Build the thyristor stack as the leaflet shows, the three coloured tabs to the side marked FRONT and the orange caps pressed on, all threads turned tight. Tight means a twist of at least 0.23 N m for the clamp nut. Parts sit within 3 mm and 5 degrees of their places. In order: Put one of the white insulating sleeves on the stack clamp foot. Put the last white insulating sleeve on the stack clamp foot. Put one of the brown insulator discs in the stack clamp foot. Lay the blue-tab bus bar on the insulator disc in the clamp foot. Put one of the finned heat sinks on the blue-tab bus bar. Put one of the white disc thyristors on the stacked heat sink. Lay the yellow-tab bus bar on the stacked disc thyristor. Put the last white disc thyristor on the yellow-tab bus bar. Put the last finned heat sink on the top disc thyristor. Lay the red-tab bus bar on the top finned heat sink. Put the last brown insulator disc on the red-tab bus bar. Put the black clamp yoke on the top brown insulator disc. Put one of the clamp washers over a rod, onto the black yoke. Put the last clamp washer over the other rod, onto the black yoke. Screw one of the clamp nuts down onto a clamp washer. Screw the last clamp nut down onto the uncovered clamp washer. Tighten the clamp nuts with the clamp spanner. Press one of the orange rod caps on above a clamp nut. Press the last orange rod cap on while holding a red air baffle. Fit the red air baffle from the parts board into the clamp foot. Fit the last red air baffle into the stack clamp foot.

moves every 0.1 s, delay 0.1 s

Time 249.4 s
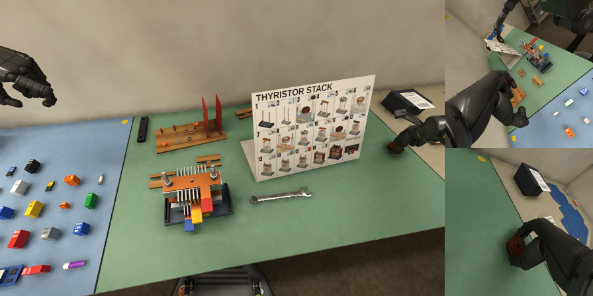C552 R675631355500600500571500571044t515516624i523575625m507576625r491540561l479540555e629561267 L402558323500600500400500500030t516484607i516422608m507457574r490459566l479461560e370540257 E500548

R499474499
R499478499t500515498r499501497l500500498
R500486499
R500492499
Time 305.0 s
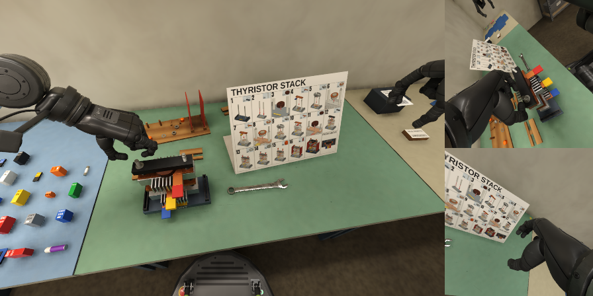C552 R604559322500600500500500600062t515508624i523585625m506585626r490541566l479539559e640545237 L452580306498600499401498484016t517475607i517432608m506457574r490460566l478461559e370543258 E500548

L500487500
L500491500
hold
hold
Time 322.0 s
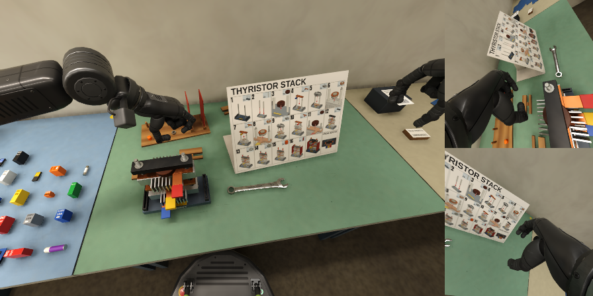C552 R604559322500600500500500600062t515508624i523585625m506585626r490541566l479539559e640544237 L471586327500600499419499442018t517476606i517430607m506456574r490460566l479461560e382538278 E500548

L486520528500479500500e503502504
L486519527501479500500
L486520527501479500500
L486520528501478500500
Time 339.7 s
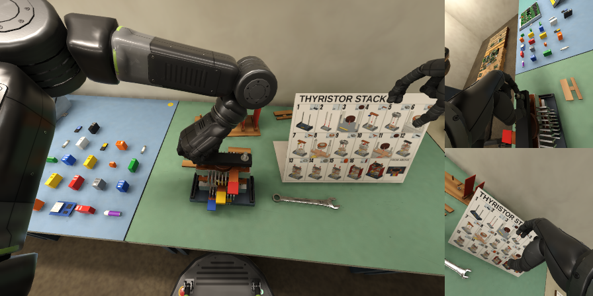C552 R603559322500600500500500600062t515508624i523585625m506585626r490541566l479539559e639544237 L489587311499600500596501528007t517469607i518439607m507455563r490457556l478458551e441520306 E500548

Lt500504500i500497500
hold
Lt500501499i499498500m500501503r500501502l500501501
Lt500499499m500501506r500503503l501502505
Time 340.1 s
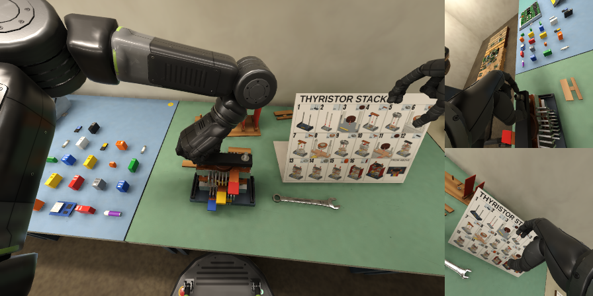C552 R603559322500600500500500600062t515508624i523585625m506585626r490541566l479539559e639544237 L489587311500600500596500529013t517473607i518436607m507455563r490457556l478458551e442521306 E500548

Lr500502506l500501503
Lm500500506r500501504l501502506
Lm500500506r500500503
Lr500500502
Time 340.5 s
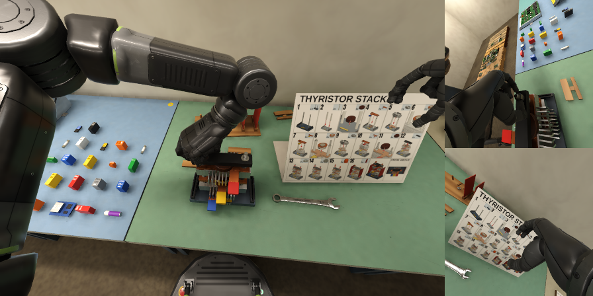C552 R604559322500600500500500600062t515508624i523585625m506585626r490541566l479539559e639544237 L489587311500600500596500529012t517472606i517435608m507456569r490460561l478460555e442521306 E500548

Lr500500502l500500502
Lr500500502
Lr500500502
Lr500500502
L499499499500496500500
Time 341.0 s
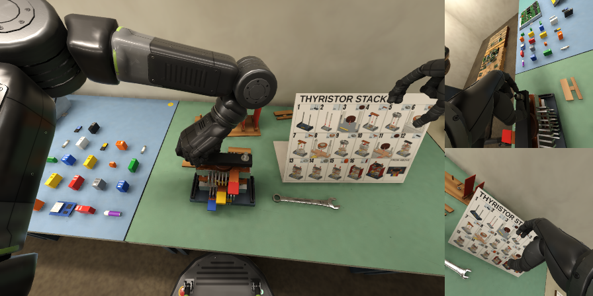C552 R604559322500600500500500600062t515508624i523585625m506585626r490541566l479539559e639544237 L489587311500600500596500529012t517472606i517435608m507456574r490460565l478461559e442521306 E500548

L500500499500489500500
L500501500500475500500e500503501
L500501500500458500500
L500500501500445500500e488503500
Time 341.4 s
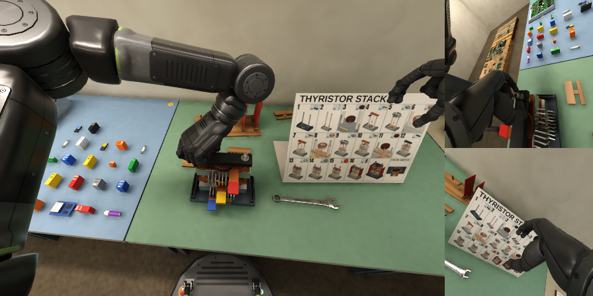C552 R604559322500600500500500600062t515508624i523585625m506585626r490541566l479539559e639544237 L490587311500600500583500556012t517472606i517434608m507456574r490460566l478461559e441522306 E500548

L500499500500440500500
L500499501501440500500e472500496
L500499500500440500500
L500499500500439499500e459498490
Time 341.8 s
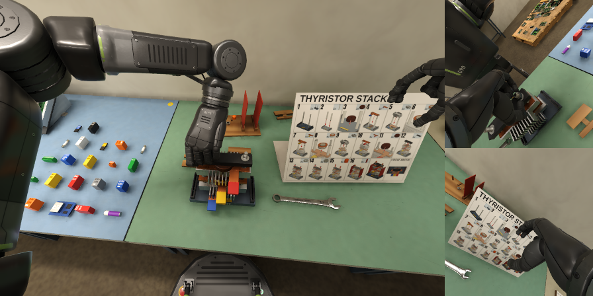C552 R603559322500600500500500600062t515508624i523585625m506585626r490541566l479539559e639544237 L490588311499600500528500596012t517472606i517434608m507456574r490460566l478461559e434523305 E500548

L499499500500439499500e452505488
L498499501501439500500t500495500i500505500e449508485
L498499500500439500500
L498499500500451499500i501505500
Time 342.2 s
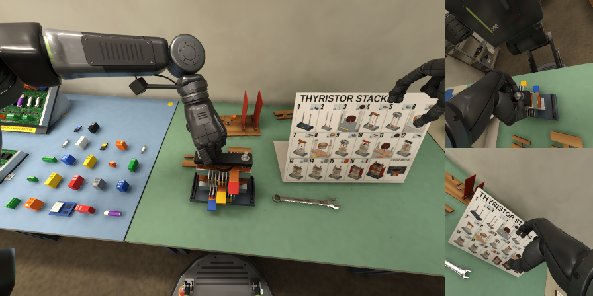C552 R604559322500600500500500600062t515508624i523585625m506585626r490541566l479539559e639544237 L490587312499600500450499587009t517470606i518436608m507456574r490460566l478461559e418524301 E500548

L499498499500473499500t501500500i500501500
L500499499501502499500t501499499i501503498
L500499499501531500500t501496497i501506496m500500497r500500497l500500498
L500500499500551500500t501492496i502508496l501500497e539511522
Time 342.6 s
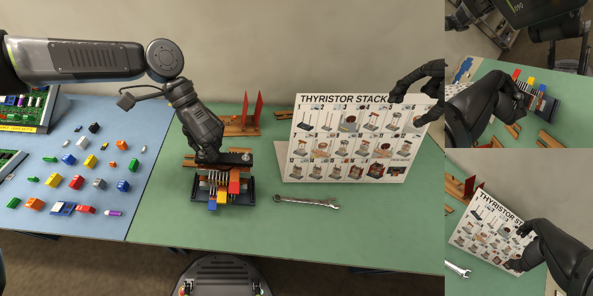C552 R604559322500600500500500600062t515508624i523585625m506585626r490541566l479539559e640544237 L490587312500600501435499576006t518468606i518439607m507456573r490460565l478461559e410526299 E500548

L500500498499558500500m500500497
L499499498500559500500t500492497i501509497m500500497r500500497l501499497e547503518
L498499498500560500500m500500497e547497513
L498499498500560501500m500500497r500500497l500500498e545493509
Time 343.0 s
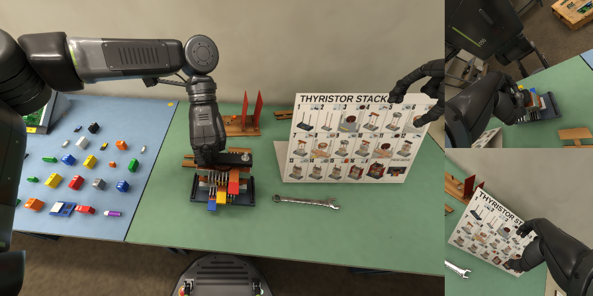C552 R604559322500600500500500600062t515508624i523585625m506585626r490541566l479539559e639544236 L490588311500600500496500600004t518467605i518440607m507456570r490460562l479460556e422529304 E500548

L498499498500560501500m500500497r500500497l500500498e538495506
L498499498500559501500t500492496m500500497l500500498e530495503
L498499499500560500500e525493501
L498499499500559500500m500500497r499499498l500499498e520487498
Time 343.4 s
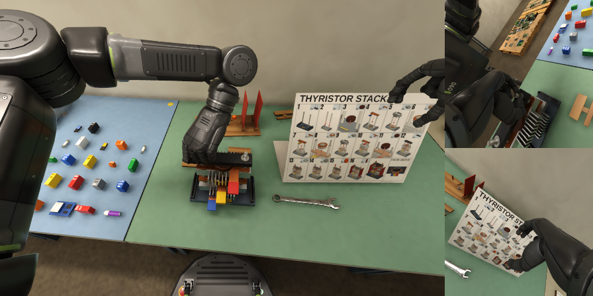C552 R604559322500600500500500600062t515508624i523585625m506585626r490541566l479539559e639544237 L490587311500600500568500573004t518467606i518440607m507456566r491460558l479460553e437526307 E500548

L497499499501559500500e513484496
L498499499501547500500t500496498i501505498m500500499r500500499l500500499
L498499499500527500500t501500500i500501500m500500502r501501501l500501501
Lt500501500i500499500m500500502
